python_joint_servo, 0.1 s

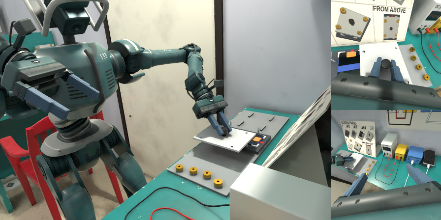R joints 56 61 -16 141 -100 87 33, 395 -195 1112, 70 40 -59, 52 -85 4, 110. L joints 84 71 -100 127 -142 42 56, 488 224 890, 70 -28 -66, -38 -93 0, 25. Torso joints 334. Base. Camera 810 -392 1234, -64 68 -35, 75 65 -10
right.servo_j([0.979, 1.072, -0.272, 2.461, -1.752, 1.527, 0.578])
right.gripper.move(0.110)
left.servo_j([1.459, 1.247, -1.752, 2.215, -2.472, 0.737, 0.981])
left.gripper.move(0.025)
torso.move(0.334)
base.move(0.000, 0.000, 0.000)

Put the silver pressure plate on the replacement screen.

right.servo_j([0.978, 1.073, -0.271, 2.461, -1.752, 1.527, 0.579])
left.servo_j([1.472, 1.361, -1.759, 2.172, -2.350, 0.632, 0.806])
left.gripper.move(0.015)
